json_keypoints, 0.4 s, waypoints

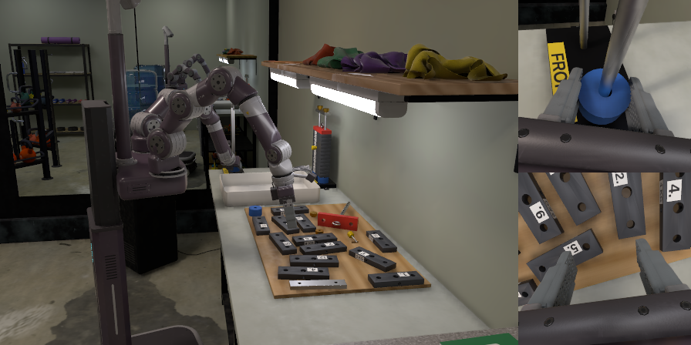R 375 -512 142, 18 -8 -98, -41 -91 0, 70. L 566 502 59, 50 71 -50, 82 -58 -1, 51. Base. Camera -260 -1709 662, 39 88 -26, 92 -40 0
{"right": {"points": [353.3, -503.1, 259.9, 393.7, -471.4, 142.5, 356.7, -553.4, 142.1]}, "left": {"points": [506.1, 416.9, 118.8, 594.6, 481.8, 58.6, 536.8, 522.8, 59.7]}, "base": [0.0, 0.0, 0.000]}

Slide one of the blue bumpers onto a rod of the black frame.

{"right": {"points": [353.2, -504.1, 259.4, 393.6, -472.3, 142.0, 356.5, -554.3, 141.5]}, "left": {"points": [507.3, 416.5, 104.3, 590.7, 484.7, 43.3, 540.5, 519.7, 44.5]}, "base": [-0.1, -0.2, 0.000]}
